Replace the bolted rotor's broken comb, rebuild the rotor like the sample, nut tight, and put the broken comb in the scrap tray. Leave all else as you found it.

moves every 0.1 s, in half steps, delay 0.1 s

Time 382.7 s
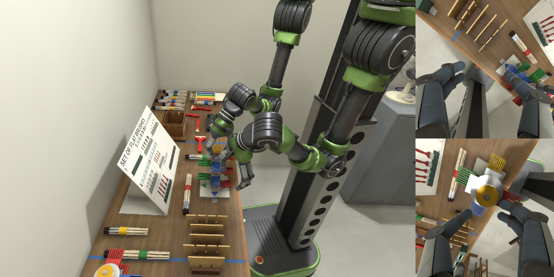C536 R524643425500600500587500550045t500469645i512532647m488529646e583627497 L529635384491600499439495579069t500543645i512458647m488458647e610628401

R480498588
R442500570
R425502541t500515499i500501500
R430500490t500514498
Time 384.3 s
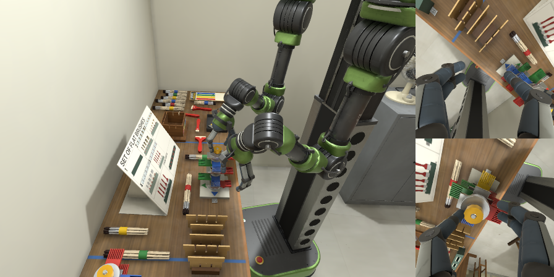C536 R522643437500600500587500550054t500459646i512530647m488530646e587628505 L529635384491600499439495579069t500543645i512458647m488458647e611628400

R449498447t500504500
R486498421t500499500
R523498415
R558498432m500487499
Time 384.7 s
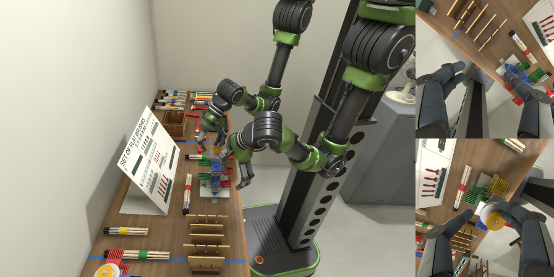C536 R513643433501600500587499550049t500470645i512530647m488542647e580627498 L529635385491600498440496580069t500543645i512458647m488458647e610628401

R576498460m500482498
R574498509i500486498m500492499
R557500554i500493499m500499500
R519500583i500498500
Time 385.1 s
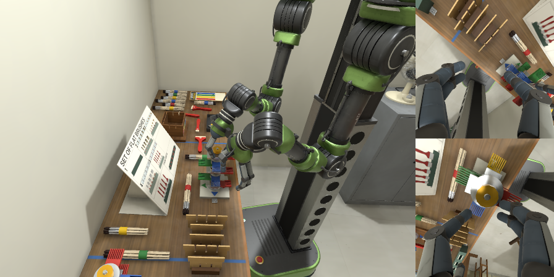C536 R524643425500600500587500550045t500468645i512532647m488528646e583627497 L529635384491600499439495579069t500543645i512458647m488458647e610628401

R480500588
R442500570
R427502541t500515499m500501500
R430500490t500514499
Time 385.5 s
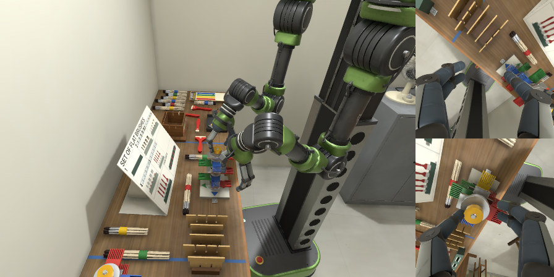C536 R522643437500600500587500550054t500459646i512530646m488530646e587628505 L529635384491600499439495579069t500543645i512458647m488458647e611628400

R449498447t500504500
R486498421t500499500
R523498415
R558498432m500487499
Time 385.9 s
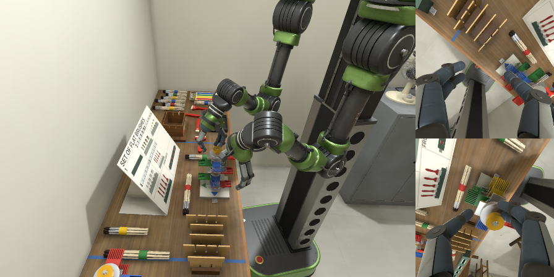C536 R513644433501600500587499550049t500470645i512530647m488542647e580627498 L529635385491600498440496580069t500543645i512458647m488458647e610628401

R574498455m500482499
R556500479i500486498m500492499
R533500495i500493499m500499500
Ri500498500
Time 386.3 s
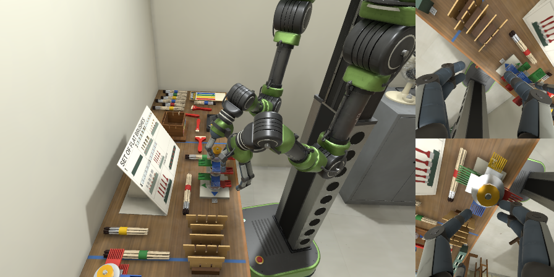C536 R523644424500600500587500550045t500468645i512532647m488528646e582627496 L529635384491600499439495579069t500543645i512458647m488458647e610628401

Ri500501500
hold
Ri500501500m500501500
hold
